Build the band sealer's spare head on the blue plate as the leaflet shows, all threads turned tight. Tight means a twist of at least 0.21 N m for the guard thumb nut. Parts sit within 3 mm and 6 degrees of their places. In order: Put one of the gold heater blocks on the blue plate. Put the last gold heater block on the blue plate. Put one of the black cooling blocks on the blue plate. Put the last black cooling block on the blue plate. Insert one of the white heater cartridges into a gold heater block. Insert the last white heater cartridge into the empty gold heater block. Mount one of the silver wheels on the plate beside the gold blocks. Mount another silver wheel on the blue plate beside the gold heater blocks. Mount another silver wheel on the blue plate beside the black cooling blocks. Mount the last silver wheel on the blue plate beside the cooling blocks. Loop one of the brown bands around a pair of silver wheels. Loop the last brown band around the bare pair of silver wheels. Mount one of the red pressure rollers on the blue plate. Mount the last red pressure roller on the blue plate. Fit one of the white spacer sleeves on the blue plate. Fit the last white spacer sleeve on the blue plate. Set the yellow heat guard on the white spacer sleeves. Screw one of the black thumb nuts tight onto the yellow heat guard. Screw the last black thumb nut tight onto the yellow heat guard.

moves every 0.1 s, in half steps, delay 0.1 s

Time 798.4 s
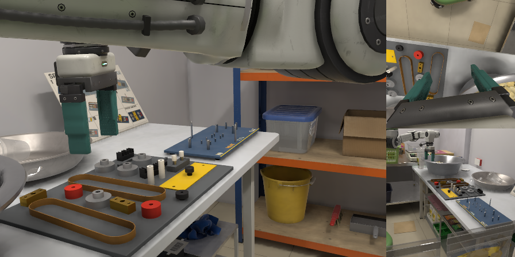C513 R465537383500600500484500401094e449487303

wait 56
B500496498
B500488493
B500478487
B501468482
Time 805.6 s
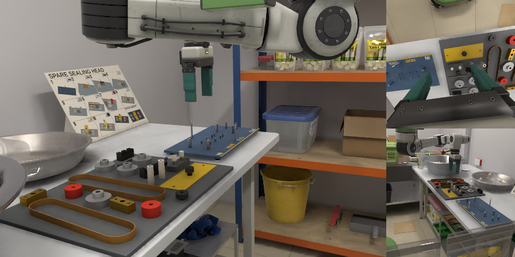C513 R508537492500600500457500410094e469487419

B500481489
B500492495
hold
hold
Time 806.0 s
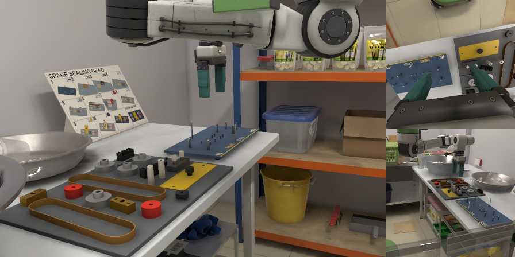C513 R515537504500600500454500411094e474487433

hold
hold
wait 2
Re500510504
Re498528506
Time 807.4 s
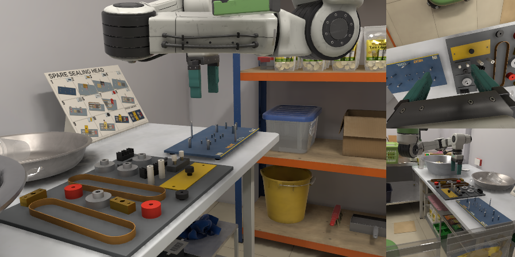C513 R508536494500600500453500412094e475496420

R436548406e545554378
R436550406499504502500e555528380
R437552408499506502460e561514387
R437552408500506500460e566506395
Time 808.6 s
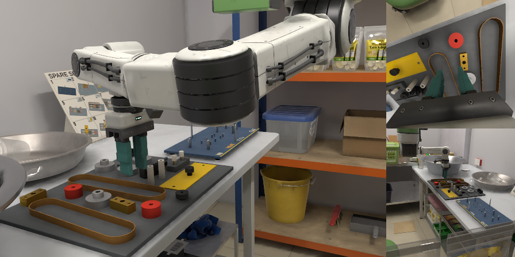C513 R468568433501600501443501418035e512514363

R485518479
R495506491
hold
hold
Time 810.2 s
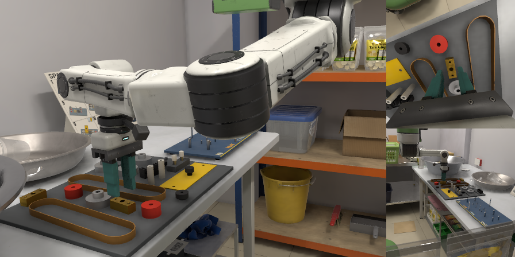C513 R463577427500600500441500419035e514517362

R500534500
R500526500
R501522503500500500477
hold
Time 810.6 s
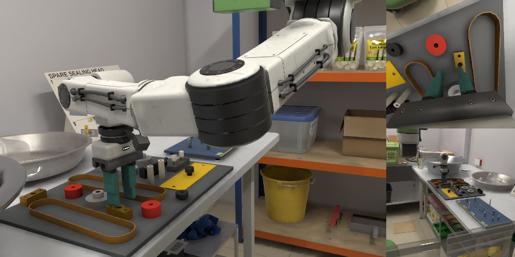C513 R463581427499600500441499419034e515520363

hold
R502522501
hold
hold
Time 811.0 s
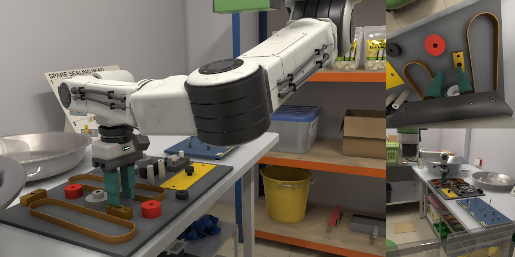C513 R462581426498600498441498419027e514520363

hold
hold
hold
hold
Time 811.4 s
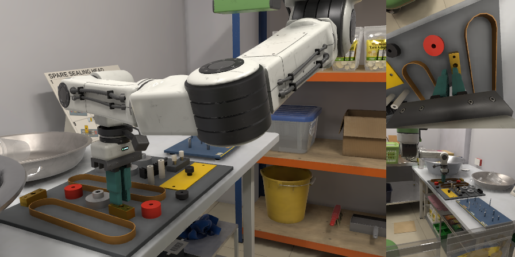C513 R462581426498600498441498419013e514520363

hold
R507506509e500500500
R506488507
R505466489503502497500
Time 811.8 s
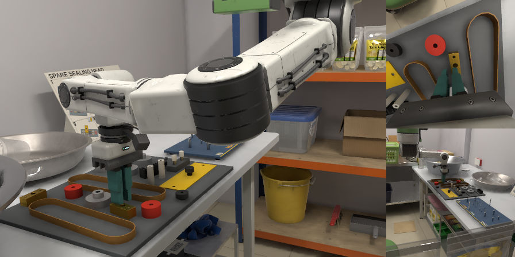C513 R463581427499600499441499419012e514519363

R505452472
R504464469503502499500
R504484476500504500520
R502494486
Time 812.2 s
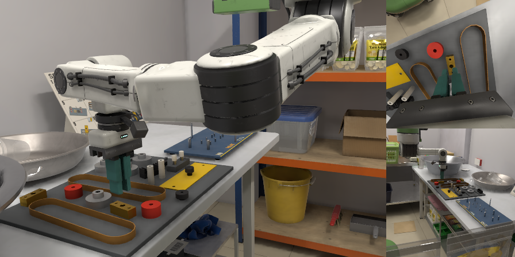C513 R464573422500600500440500420012e517515360

R502498496500500500500
hold
hold
hold
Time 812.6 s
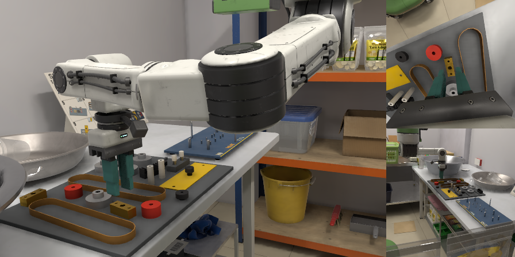C513 R464573421500600500439500420031e518515359

hold
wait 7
R501514503
R501528503
R503536503
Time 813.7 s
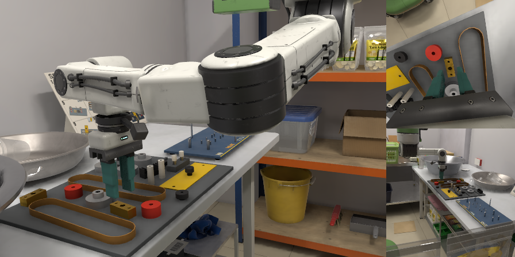C513 R464575421500600500439500420032e518515359

R503538503
R501534503
R500528500e501508503
R501516498
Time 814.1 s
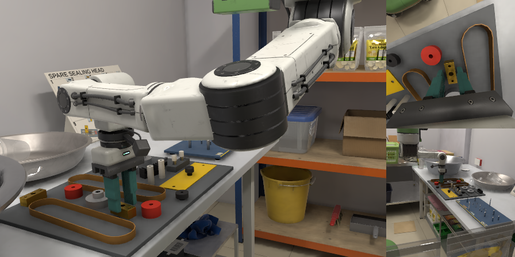C513 R464582422500600500440500420032e519520360

R500504500
hold
R500498500500500500480
hold
hold
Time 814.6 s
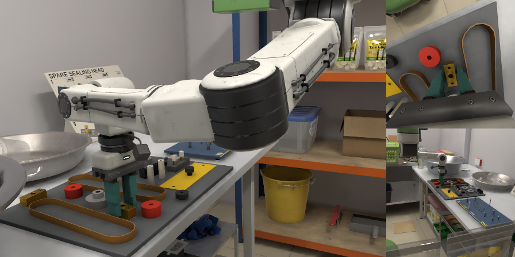C513 R464584422500600500440500420032e519520360

hold
hold
hold
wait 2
R504476506
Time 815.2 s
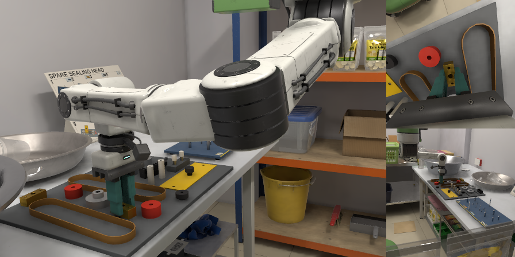C513 R464584421500600500440500420022e519520360

R508454517500504500500
R518442545500516500500
R531442576500528500500
R541450598500534500500e440472540
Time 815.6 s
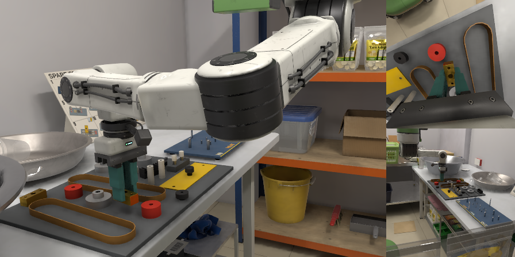C513 R466576426500600500435500424022e517517361

R547464609500536500500
R549476614500536500500
R549482614500538500500
R549488616501538498500e426498588
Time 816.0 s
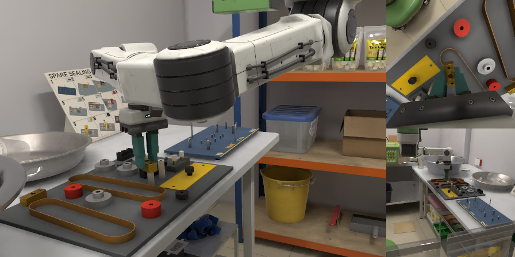C513 R476568449500600500418500443022e502513371

R550492617501538498500e428498598
R551496615500538500500e433498606
R551498615502538501500e442500612
R549500616502536501500e449500620
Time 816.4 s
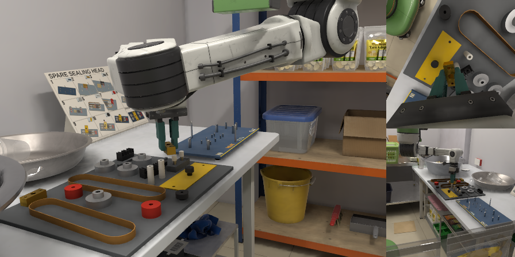C513 R486566474500600499405500469022e486513392

R549500616500536500500e457500627
R549502616500538500500e468500632
R549504616502538501500e480500630
R549506616502538501500e490500631
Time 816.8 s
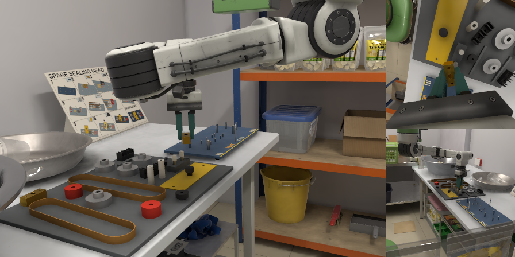C513 R497566500500600499400500497022e477513420

R551508615500538500500e501504631
R551510615500538500500e511502628
R549514614503536499500e520500621
R545518608503532499500e527502611
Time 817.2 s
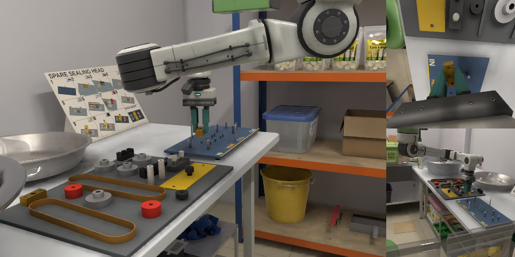C513 R507569525500600499403500526022e476513450

R541522593502528501500e531508596
R526530561502518501500e524514560
R511532531e514516528
R501522509e506514507
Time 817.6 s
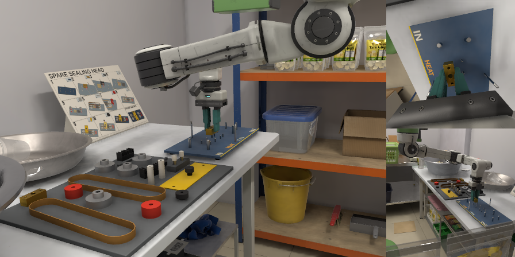C513 R516574545500600500411500545022e482514470

R499506502e502506501
Re499500497
hold
hold
hold
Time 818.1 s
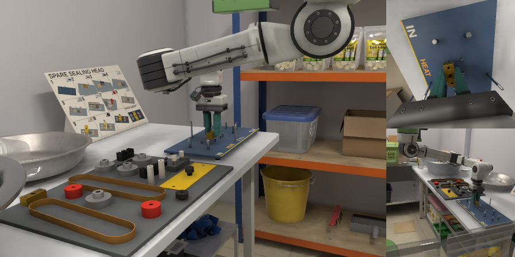C513 R516577546500600500411500545022e483516471

hold
R501500498
R502504496
R502506496
R501508498
R500508500
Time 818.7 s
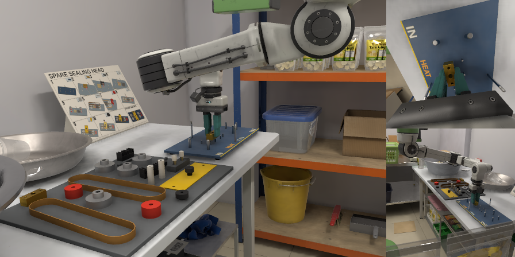C513 R516578546500600500411500545022e483517470

R500508500
R500508500
R500510500
R500510500
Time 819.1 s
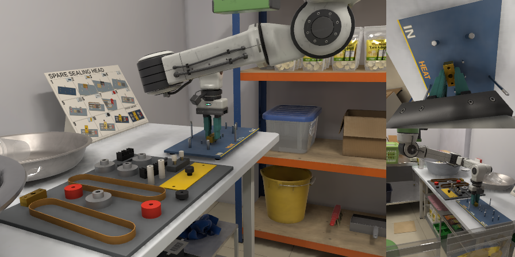C513 R516580546500600500411500545022e483518470

R500508500
R500506500
hold
hold
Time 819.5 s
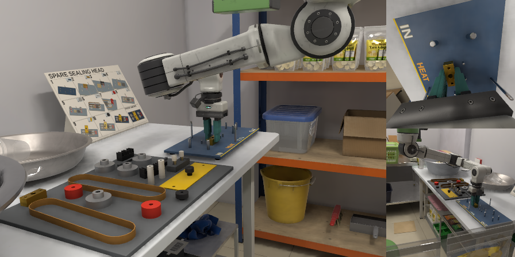C513 R516582546500600500411500545022e483519470

R500500500500500500510
R500502500500500500508
hold
hold
hold
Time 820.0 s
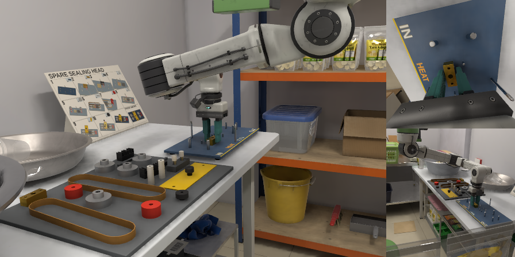C513 R516582546500600500411500545032e483519470

hold
hold
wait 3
R499476497
R491456490500498500500e489470491
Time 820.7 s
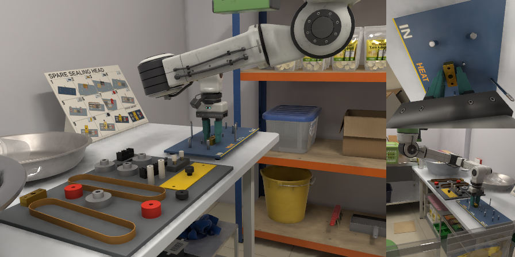C513 R516582546500600500411500545030e483519470

R468452467500488500500
R442462443498478499538
R423472426498468499500
R413482418500462500500e475492396
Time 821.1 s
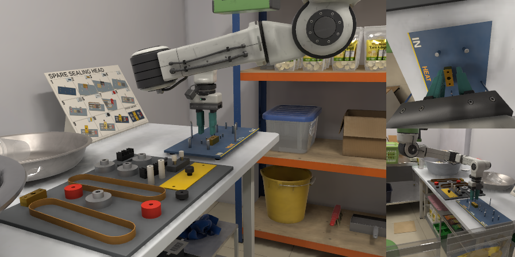C513 R509574539500600500407500537030e479514462

R410486414500460500500e481492392
R410490414500460500500e489494398
R412492415500462500500e496498401
R411494412500462500500e502496403
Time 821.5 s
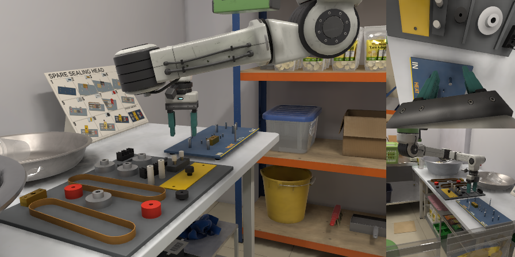C513 R490570521500600500400500508061e475513439

R410496414498460499500e506496409
R410496414498460499500e510498420
R410496414499460502500e513496423
R411496412499460502500e515494428
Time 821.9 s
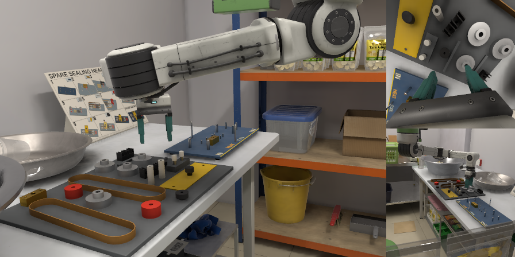C513 R471569502501600500402501479068e477513419

R410498414500460500500e516492435
R410498414500462500500
R410498414499462502500
R410500414499460502500
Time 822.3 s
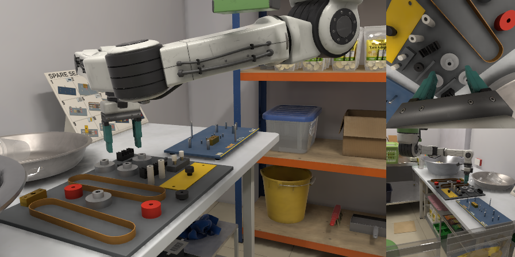C513 R452569482500600500413501451068e481512405

R410500414500460500500e510494472
R413500413500460500500e507490479
R412500415499460502500e502492490
R412504415499462502500e499492497
